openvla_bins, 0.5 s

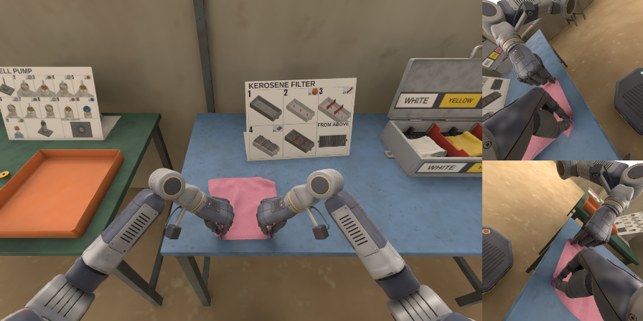R 82 210 632, 0 70 71, -100 1 -1, 0, tips 14 39 125, 16 52 126, 7 45 63, -10 43 56, -22 42 51. L -59 210 634, 0 70 71, -100 0 0, 0, tips 14 -38 125, 16 -53 126, 6 -45 63, -10 -43 56, -22 -41 51. Base. Head 0 45. Camera 616, 0 -70 -71

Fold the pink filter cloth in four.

128 130 130 128 128 128 0 128 128 128 128 128 128 128 128 128 128 128 128 128 128 128 128 131 129 128 128 128 0 128 128 128 128 128 128 128 128 128 128 128 128 128 128 128 128 128 128 128 128
